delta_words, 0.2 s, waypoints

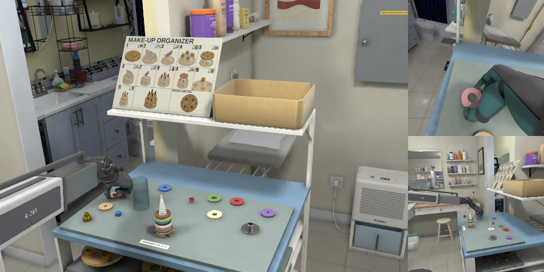R -360 747 1403, -31 91 29, 72 2 69, 28, tips 16 12 122, 15 74 123, 7 36 87, -8 32 79, -18 32 70. Base. Camera 775, -1 35 94, 100 4 0

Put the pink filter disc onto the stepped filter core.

R down 1 away 1 tipaway 0 close 18t501524496i503478496m500498496r500499497l501499496
